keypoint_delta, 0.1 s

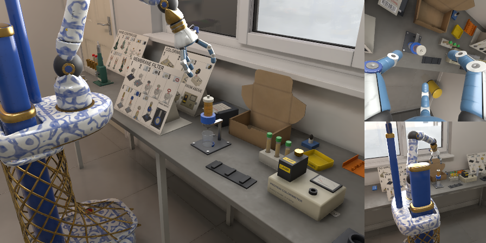R 50 348 1204, 42 91 -7, 41 -25 -88, 103, tips 0 -60 146, 51 30 147, -51 29 147. Base. Camera 689, -1 43 90, 100 3 0

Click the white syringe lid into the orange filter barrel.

done
